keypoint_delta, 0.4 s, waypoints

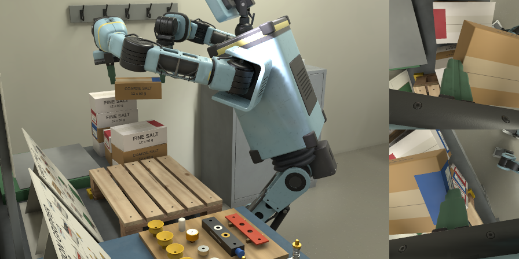R -130 350 1693, -11 99 -3, 98 11 17, 0. L -319 347 1666, 10 100 2, 98 -10 17, 0. Base. Camera 1453, 0 31 95, 100 1 0

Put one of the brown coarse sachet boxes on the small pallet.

R500499499493498499493499498 L508501503513497501504499501 B500500500
